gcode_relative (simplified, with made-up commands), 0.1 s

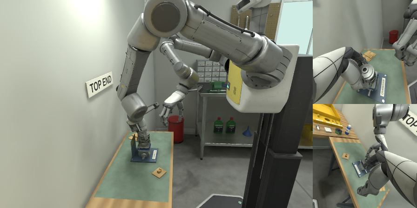R 411 72 165, 0 0 -100, 80 60 0, 69, tips 12 8 134, 25 93 136, 7 94 135, -11 43 71. L 552 137 122, -23 -20 -95, -62 78 -1, 50, tips 13 -16 134, 26 -82 135, 7 -82 135, -11 -47 60. Base. Camera 379 837 522, 14 -93 -33, -99 -14 -3

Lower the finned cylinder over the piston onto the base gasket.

T1 G91 G1 X0.0 Y0.0 Z0.0 A0.0 B0.0 C0.0 S69.1
T2 G91 G1 X0.7 Y0.1 Z-2.8 A0.0 B0.0 C0.0 S35.4
